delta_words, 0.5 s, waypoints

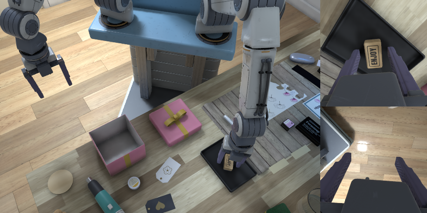R -327 650 512, 0 100 0, -85 0 -53, 80. L 221 820 338, 0 100 0, -97 0 23, 50. Camera 844, 0 83 56, 100 0 0

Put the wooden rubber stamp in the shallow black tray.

R right 0 L up 52 away 2 tipaway 0
